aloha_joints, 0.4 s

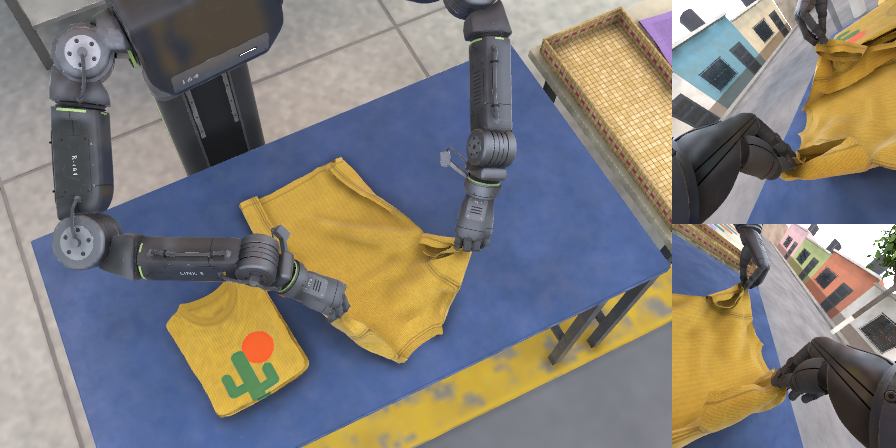R joints 55 32 -68 95 51 -50 14, 562 -25 933, 9 10 -99, 69 71 14, 0, tips 13 44 103, 19 40 105, 1 45 107, -11 39 102, -23 40 92. L joints 73 58 -97 86 105 -26 -32, 575 247 909, 10 -10 -99, -70 70 -14, 0, tips 13 -35 104, 18 -43 106, 3 -38 106, -10 -38 102, -23 -40 91. Torso joints 782. Base. Camera 1015 -224 2268, -40 19 -90, 50 86 -4
[1.271, 1.006, -1.685, 1.506, 1.835, -0.457, -0.551, 0.00, 0.013, -0.035, 0.104, 0.018, -0.043, 0.106, 0.003, -0.038, 0.106, -0.010, -0.038, 0.102, -0.023, -0.040, 0.091, 0.957, 0.555, -1.190, 1.656, 0.888, -0.865, 0.249, 0.00, 0.013, 0.044, 0.103, 0.019, 0.040, 0.105, 0.001, 0.045, 0.107, -0.011, 0.039, 0.102, -0.023, 0.040, 0.092, 0.782, 0.000, 0.000, 0.000]

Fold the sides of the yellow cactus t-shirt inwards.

[1.270, 0.998, -1.686, 1.501, 1.830, -0.453, -0.545, 0.00, 0.020, -0.075, 0.075, 0.015, -0.016, 0.091, 0.006, -0.025, 0.097, -0.010, -0.038, 0.102, -0.023, -0.040, 0.091, 0.951, 0.699, -1.167, 1.642, 1.120, -0.774, -0.006, 0.00, 0.021, 0.082, 0.074, 0.014, 0.016, 0.089, 0.005, 0.028, 0.097, -0.011, 0.039, 0.102, -0.023, 0.041, 0.092, 0.782, 0.000, 0.000, 0.000]
